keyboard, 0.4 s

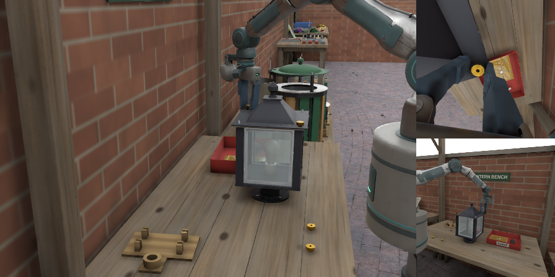R 133 380 1675, 0 100 0, -66 0 75, 32. Base. Camera 684, 0 29 96, 100 1 0

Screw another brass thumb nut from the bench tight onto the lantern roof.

> a3 r1 s12 q50
